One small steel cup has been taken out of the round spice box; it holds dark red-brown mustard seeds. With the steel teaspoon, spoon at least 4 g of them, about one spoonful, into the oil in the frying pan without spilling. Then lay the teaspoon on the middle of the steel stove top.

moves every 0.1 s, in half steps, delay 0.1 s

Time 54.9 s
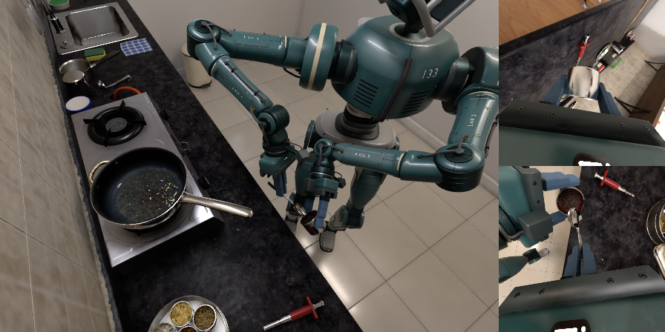C553 R530660350519588457442475422006e474594431 L551670330479547414531420449055e619613340

R488520511478500474500e499558583
R488522511476500471500
R490522510477500472500
R492518506481498477500
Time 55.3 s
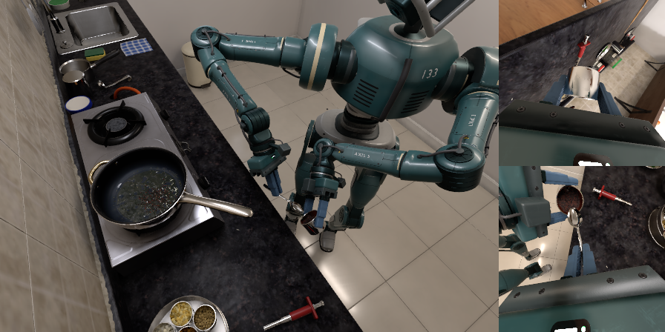C553 R527664352536575444437475426006e474608448 L551670330479547414531420449055e619613340

R495512504488498484500e513542540
R498506501495500494500
hold
R500500500500500500500
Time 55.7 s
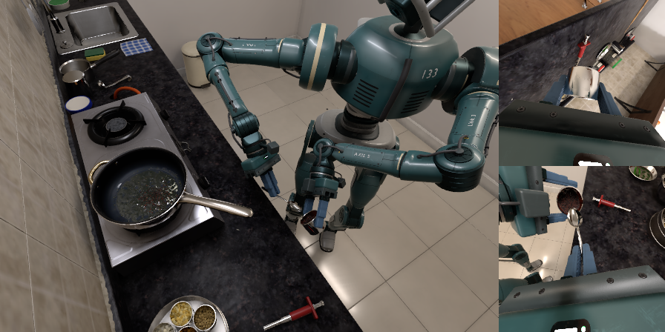C553 R526666352541569440436475427006e476613454 L551670330479547414531420449055e619613340

hold
hold
hold
hold
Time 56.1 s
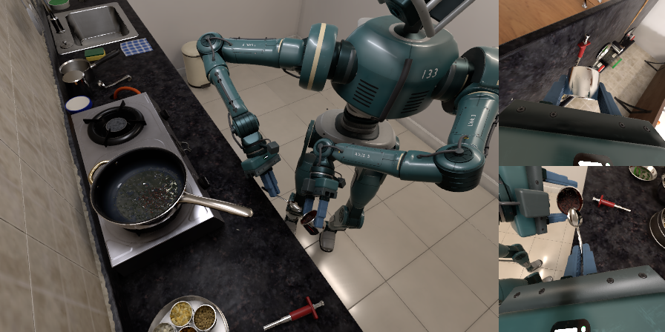C553 R526666352541569440436475427006e476613454 L551670330479547414531420449055e619613340

Re503518508
Re507534512
Re511546512
Re514552512
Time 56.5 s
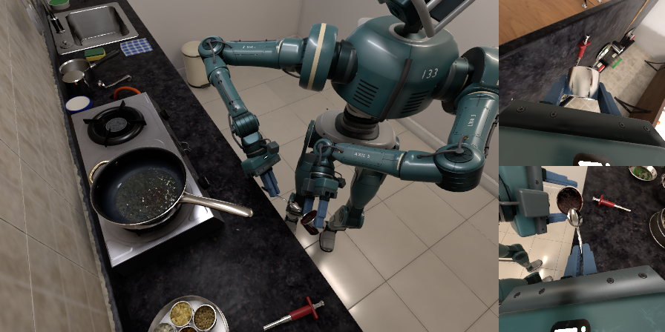C553 R526666352541569440436475427006e478619455 L551670330479547414531420449055e619613340

Re520564513
Re526572511
Re530574507
Re535578504
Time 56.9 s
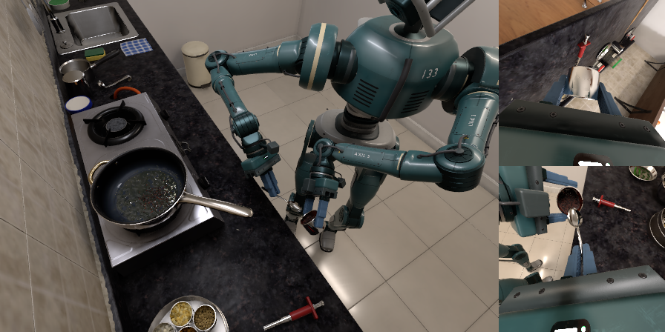C553 R526666352541569440436475427006e483634457 L551670330479547414531420449055e619613340

Re537574500
R502500499
Re509518498
hold
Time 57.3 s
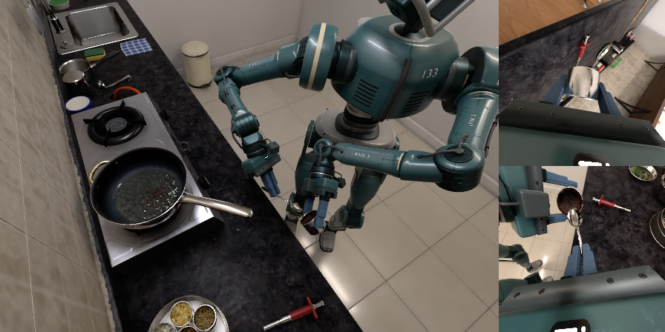C553 R526666352541569440436475427006e488644457 L551670330479547414531420449055e619613340

hold
hold
hold
hold
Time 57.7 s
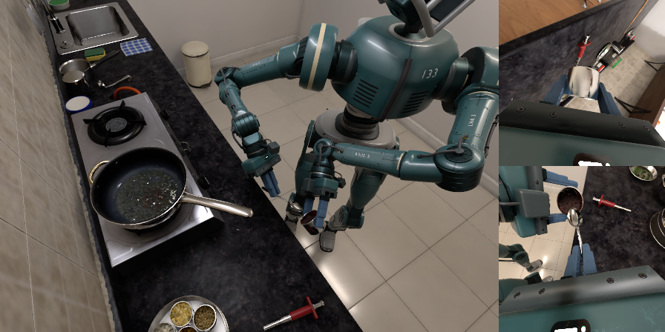C553 R526666352541569440436475427006e488644457 L551670330479547414531420449055e619613340

hold
hold
hold
hold
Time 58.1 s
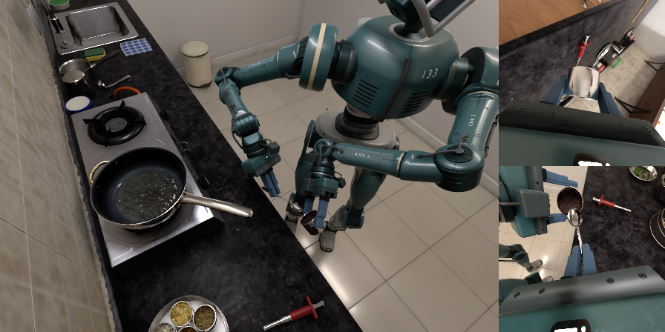C553 R526666352541569440436475427006e488644457 L551670330479547414531420449055e619613340

hold
hold
hold
hold
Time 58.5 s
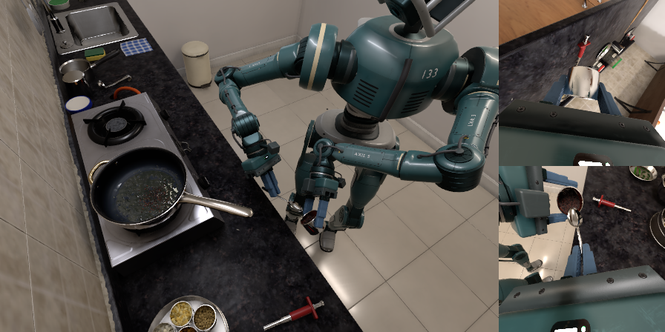C553 R526666352541569440436475427006e488644457 L551670330479547414531420449055e619613340

hold
hold
hold
hold
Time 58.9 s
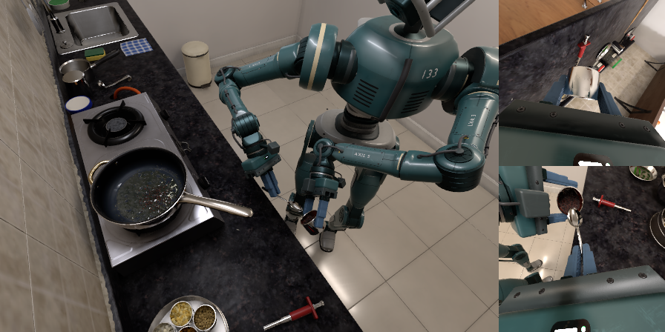C553 R526666352541569440436475427006e488644457 L551670330479547414531420449055e619613340

hold
hold
hold
hold
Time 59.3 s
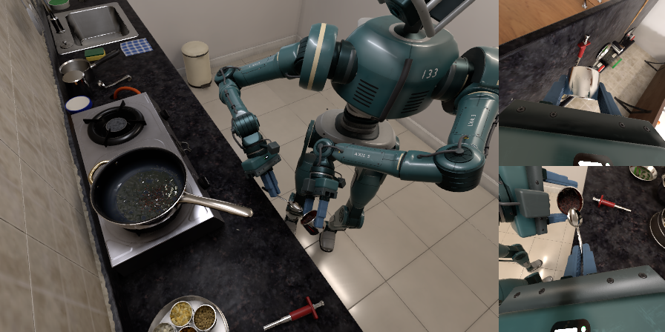C553 R526666352541569440436475427006e488644457 L551670330479547414531420449055e619613340

hold
hold
hold
hold
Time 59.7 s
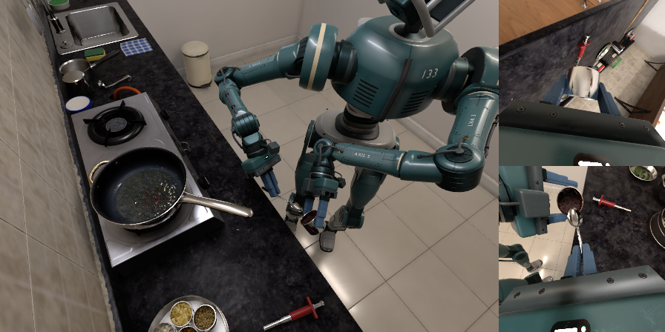C553 R526666352541569440436475427006e488644457 L551670330479547414531420449055e619613340

hold
hold
hold
hold
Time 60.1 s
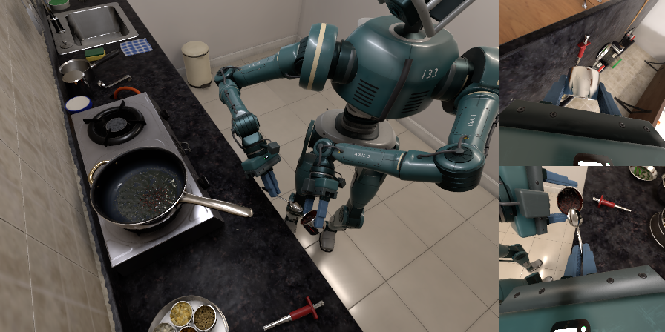C553 R526666352541569440436475427006e488644457 L551670330479547414531420449055e619613340

hold
hold
hold
hold
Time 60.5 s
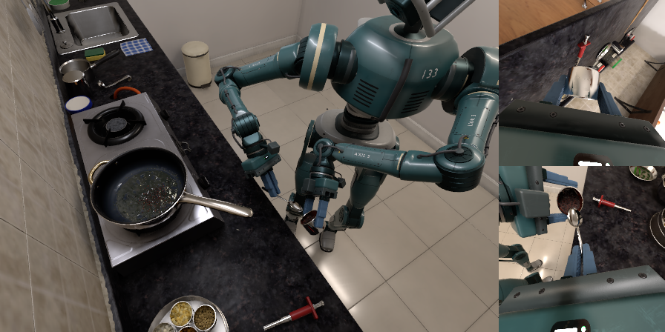C553 R526666352541569440436475427006e488644457 L551670330479547414531420449055e619613340

hold
hold
hold
hold
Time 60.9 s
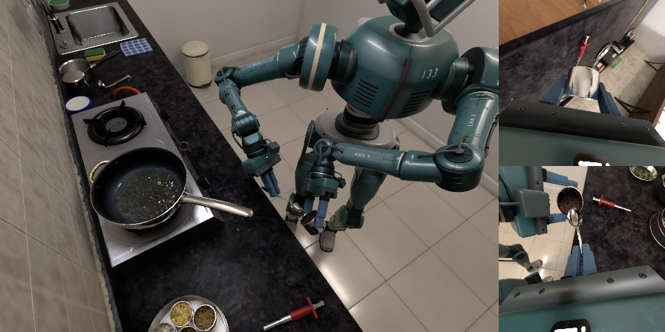C553 R526666352541569440436475427006e488644457 L551670330479547414531420449055e619613340

hold
hold
hold
R506498498504500505500 L500500500499500498500
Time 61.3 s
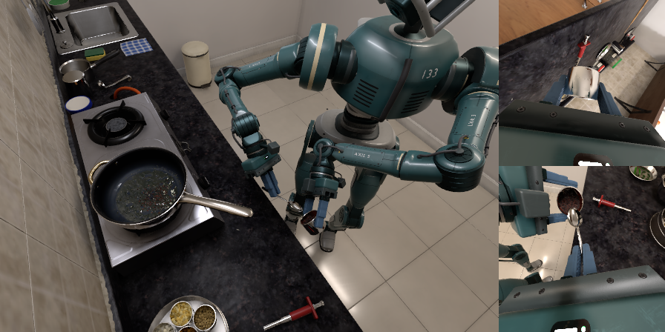C553 R526666352541569440436475427006e488644457 L551670330479547414531420449055e619613340

R512496493510500513500 L500498500496500495500
R516494488517500520500 L500498497494500492500
R519492486519500523500e475490419 L500500497493500490500
R516490485519500526500e495518406 L502500499491500492500
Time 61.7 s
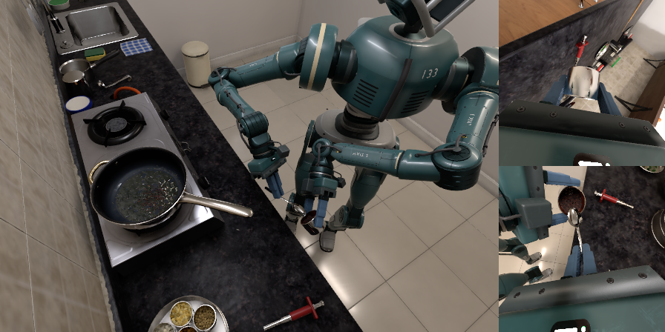C553 R529665350531579448439475425006e482640445 L551670329481544412527417452055e617613341

R518490487520500527500e507528398 L501500502491500492500
R518492487523500528500 L500498500494500492500
R516494485521498525500 L500500500494500492500e492504506
R518498484515498521500 L502500499494500492500e500516503
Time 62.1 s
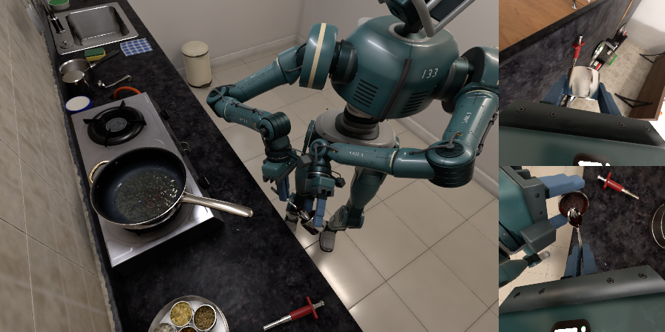C553 R533664347515591461444475421006e485646424 L551670329484541410522413456055e615613342

R519504486512500516500 L500500500494500492500e500516503
R519508486507500510500 Le500510503
R518510487504500505500 L500500500498500497500
R512510489498500497500
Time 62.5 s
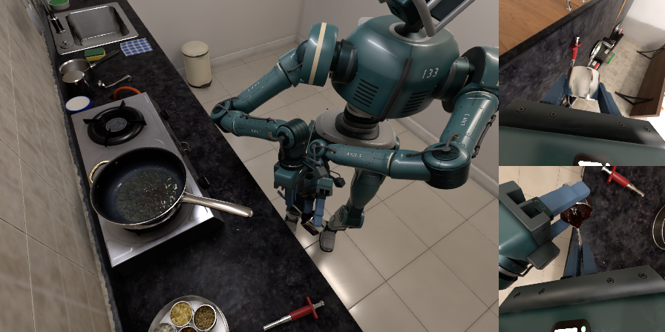C553 R537665344507594467446476419006e489647413 L551670329486539409518411459055e615615343

R506514495490500487500
R500516500483500480500
R498516504479500475500
R497516502479500471500
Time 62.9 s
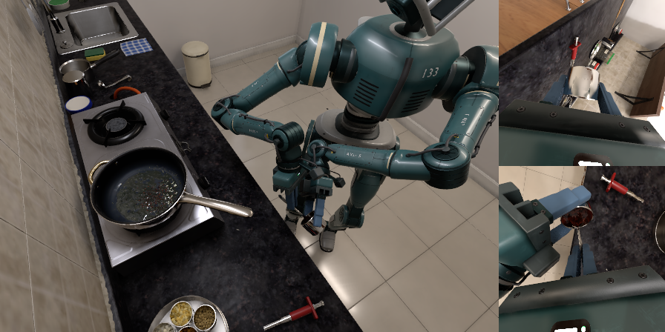C553 R537668344519589457443475422006e487649424 L551670329486539409518411459055e615615343

R498516501479500471500
R500518500478500474500
R502518499478500474500
R503514498477500472500
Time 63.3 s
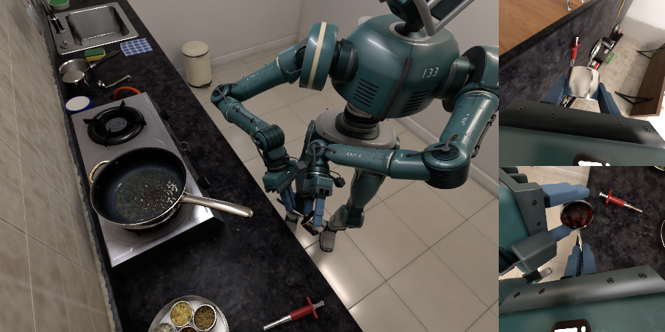C553 R537672344535575445438475426006e486647440 L551670329486539409518411459055e615615343

R505512496477500472500
R506510495478500474500
R508508494480500473500
R505504494483502478500 L500500500502500503500
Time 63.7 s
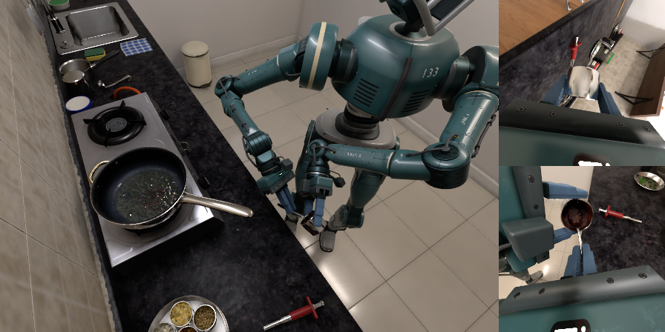C553 R539674343549557434433476429006e489649451 L551670329486539409518411459055e615615343

R504500495485502484500 L498500501505500506500
R500494500 L498500501506500508500
R495488504500500500500 L500500500507500510500
R489482508507500510500 L500500500507500510500
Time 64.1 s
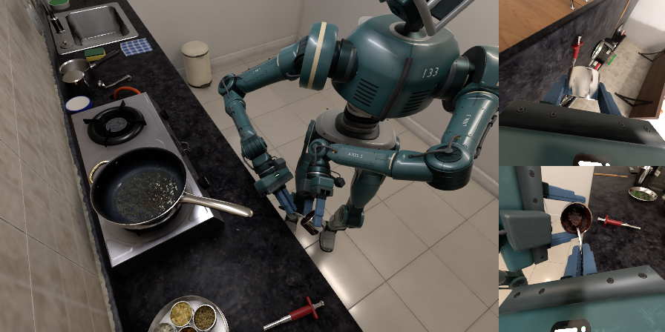C553 R538673343552550431431477431006e490649453 L551670329484542411523413455055e617615342

R484480515512500516500 L500500500507500510500
R479476518516500518500 L500500500507500510500
R474474519516500518500 L500500500507500510500
R471476521514500515500 L501500502506500508500
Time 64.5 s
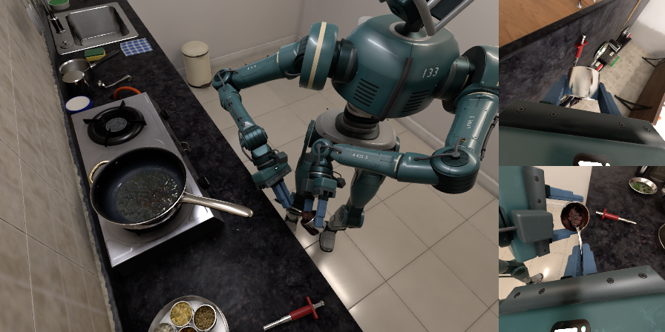C553 R534668346545563436434475429006e485641452 L551670329480545413529418451055e620616340

R469478523508500511500 L501500502504500505500
R474484522505500506500e485460514 L500500500502502503500
R480490517504498505500e489472516
R490496510e496486508 L499500498501500502500
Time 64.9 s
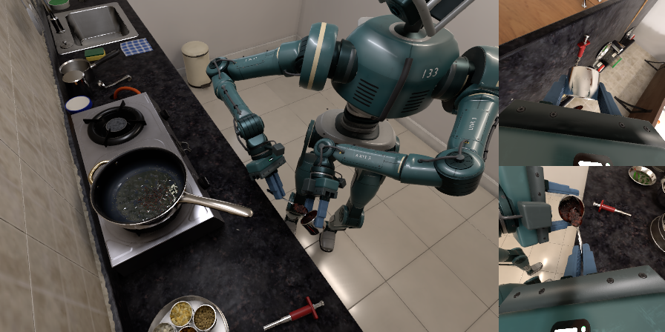C553 R529665351541568440436475428006e481633455 L551670330478546414531420449055e621616339

R497498502500500500500e500496503
Le494492502
hold
hold
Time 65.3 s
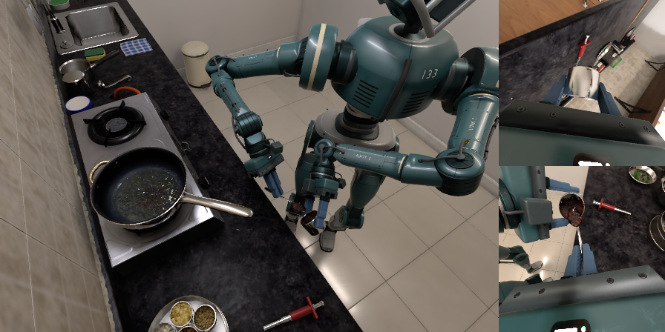C553 R528664351541568440436475428006e481633455 L551670329479547414532420449055e620615339

hold
hold
hold
hold
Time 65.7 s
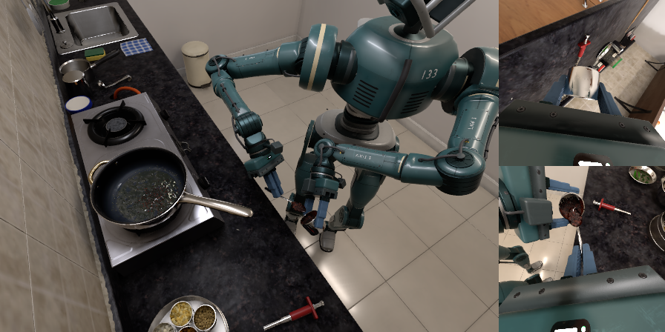C553 R528664351541568440436475428006e481633455 L551670329479547414531420449055e620615339

hold
hold
hold
hold
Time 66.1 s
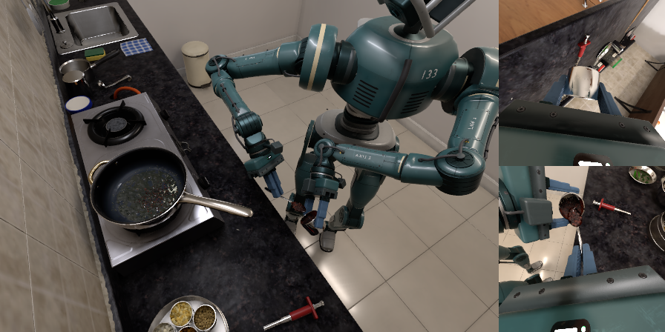C553 R528664351541568440436475428006e481633455 L551670329479547414531420449055e620615339

hold
hold
hold
hold
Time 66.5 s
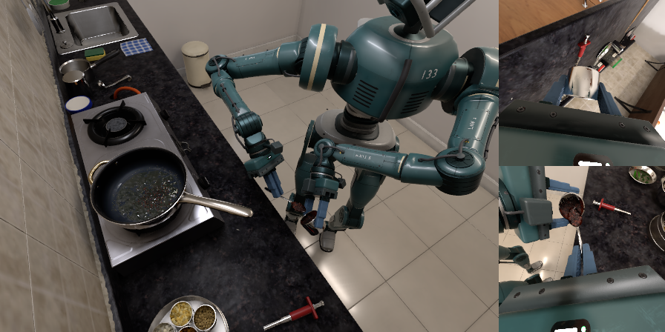C553 R528664351541568440436475428006e481633455 L551670329479547414531420449055e620615339

hold
hold
hold
hold
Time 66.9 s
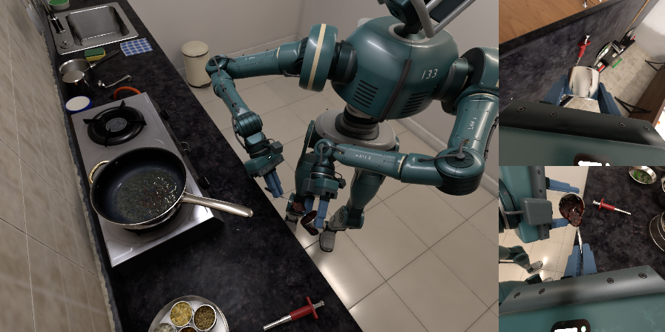C553 R528664351541568440436475428006e481633455 L551670329479547414531420449055e620615339

hold
hold
hold
hold
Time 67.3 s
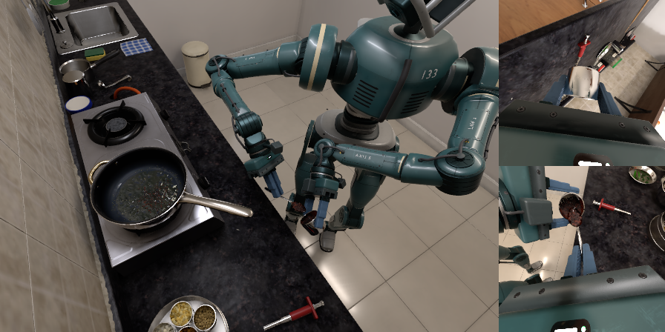C553 R528664351541568440436475428006e481633455 L551670329479547414531420449055e620615339

hold
hold
hold
hold
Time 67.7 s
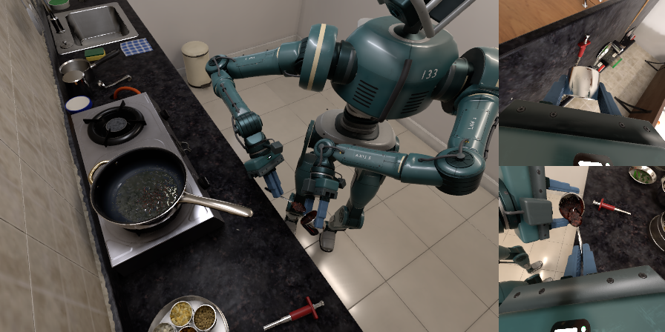C553 R528664351541568440436475428006e481633455 L551670329479547414531420449055e620615339

hold
hold
hold
hold
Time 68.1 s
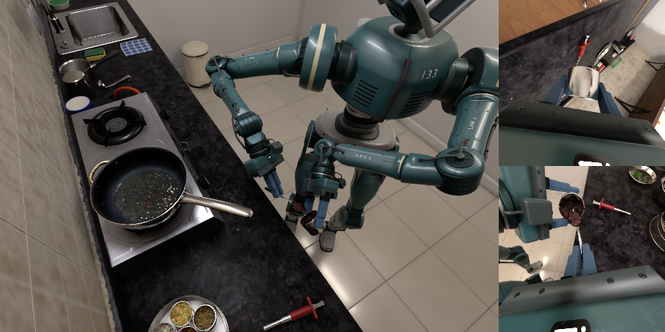C553 R528664351541568440436475428006e481633455 L551670329479547414531420449055e620615339

hold
hold
hold
hold
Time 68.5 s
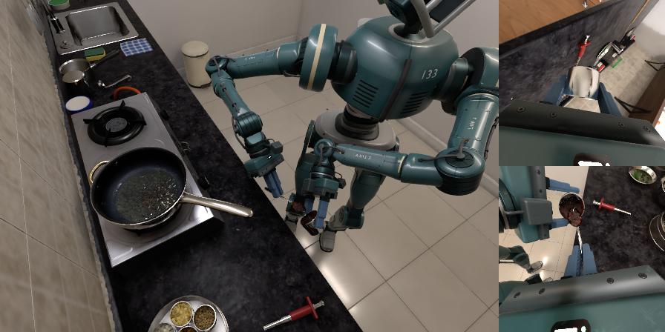C553 R528664351541568440436475428006e481633455 L551670329479547414531420449055e620615339

hold
hold
hold
hold
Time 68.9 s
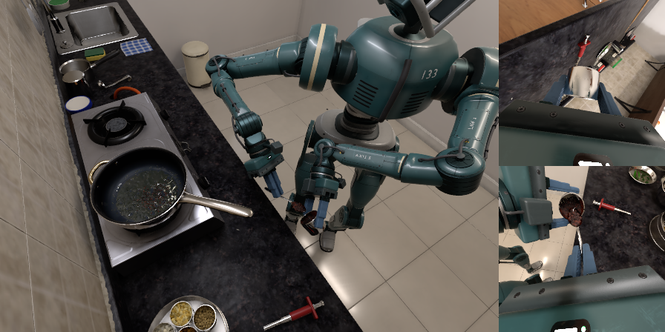C553 R528664351541568440436475428006e481633455 L551670329479547414531420449055e620615339

hold
hold
hold
hold
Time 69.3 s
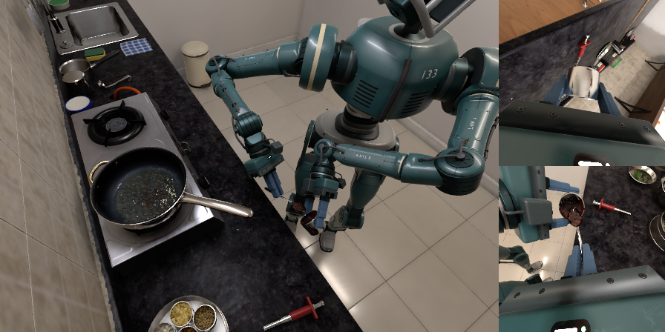C553 R528664351541568440436475428006e481633455 L551670329479547414531420449055e620615339

hold
hold
hold
hold
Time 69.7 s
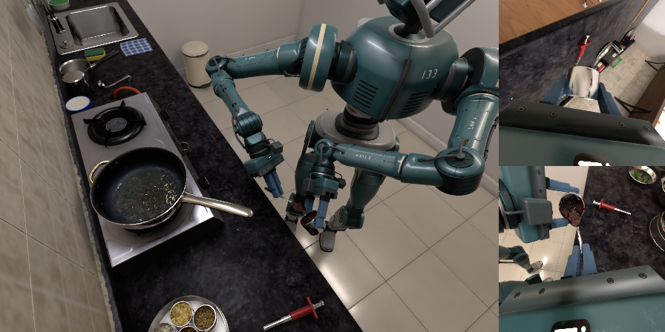C553 R528664351541568440436475428006e481633455 L551670329479547414531420449055e620615339

hold
hold
hold
R495498504
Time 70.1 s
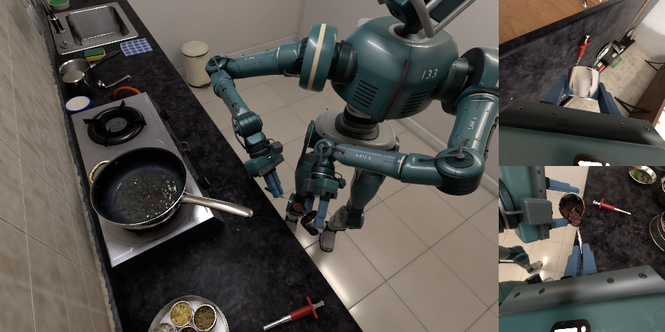C553 R528664351541568440436475428006e481633455 L551670329479547414531420449055e620615339

R490496507
R481492514500502500500
R469486518500504500500
R451476521500506500500
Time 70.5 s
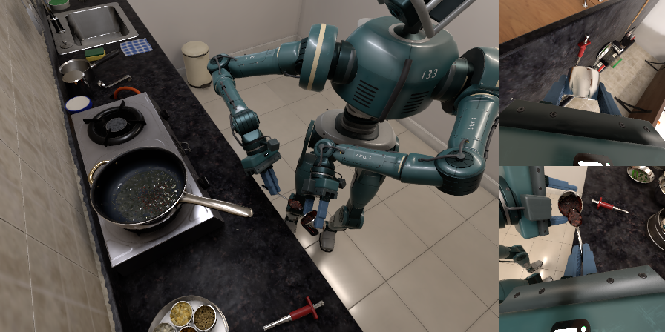C553 R524663353541568439435475428006e483634459 L551670329479547414531420449055e621615339

R435468523500508500500 L500500503
R424460522500510500500 L498504504504502502500
R413454520501510502500 L498508507508502504500
R406452517501512502500 L494514509514504509500
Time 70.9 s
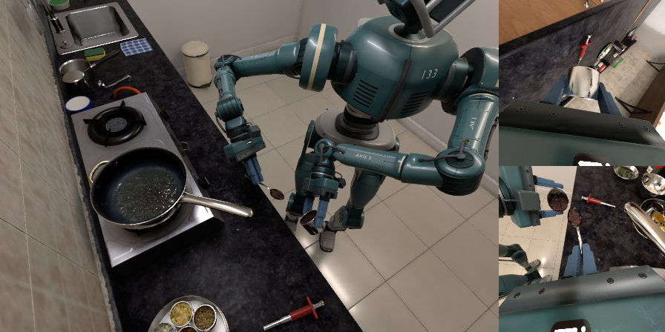C553 R509654358536568437430475433006e488638466 L551671330477549416532422446055e621616339

R405452516500512500500 L492522516521508515500
R402458515500512500500 L490530520524510519500
R401466514500512500500e493488498 L487532522528512521500
R398476513500512500500 L485532524529512523500
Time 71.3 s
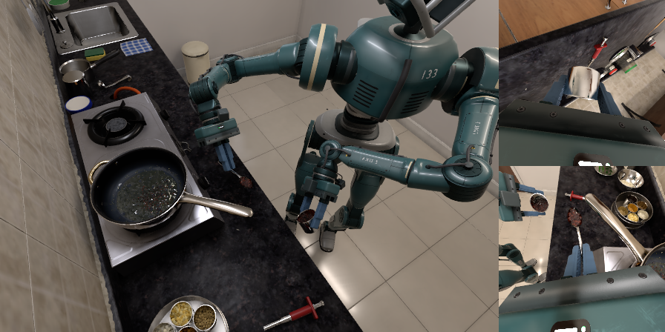C553 R488645362531568434425475439006e488637466 L548677334465558427537437432055e627620336

R396486515502512499500 L486532525531512522500
R395494516501512502500 L486532525531512522500
R395496516501512502500 L485530526529512523500
R393498517500512500500 L478530534528516521500
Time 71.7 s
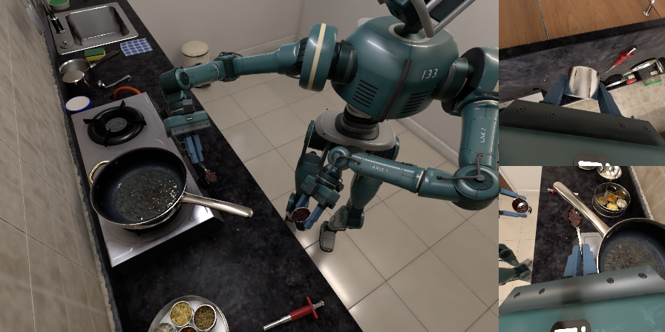C553 R466643365525568432420475445006e486635463 L545683339449566444539460417055e636626334

R393498517500512500500 L468528541527520520500e518524501
R395498516502512503500 L457524549523522518500e505522506
R398498513505510504500 L448524558520524517500e494526512
R405496513509508506500 L443522567520528517500
